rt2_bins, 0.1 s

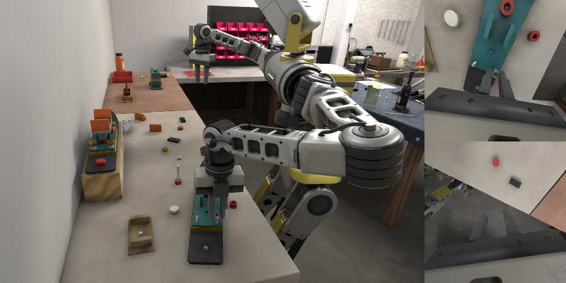R 337 -389 212, 0 0 -100, 81 -59 0, 34. L 282 340 55, 0 0 -100, -99 -13 0, 16. Base. Camera 319 908 514, -3 -91 -42, -100 1 3

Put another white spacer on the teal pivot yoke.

0 128 128 128 128 128 128 176 128 128 124 128 128 128 255 128 128 128
